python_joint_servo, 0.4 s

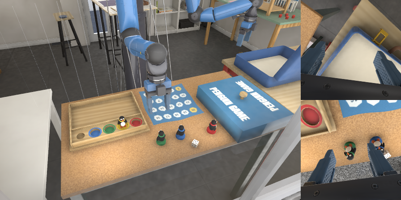R joints 24 4 103 -1 -95 4, 463 -389 126, 17 -9 -98, 47 88 0, 62. L joints 24 10 103 0 -114 -24, 451 383 170, 0 0 -100, 0 100 0, 94. Torso joints 765. Base. Camera 850 -830 655, -54 55 -64, 71 70 0
right.servo_j([0.417, 0.068, 1.795, -0.013, -1.664, 0.069])
right.gripper.move(0.062)
left.servo_j([0.423, 0.181, 1.806, -0.001, -1.986, -0.424])
left.gripper.move(0.094)
torso.move(0.765)
base.move(0.000, 0.000, 0.000)

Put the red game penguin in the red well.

right.servo_j([0.224, 0.182, 1.633, -0.014, -1.612, 0.074])
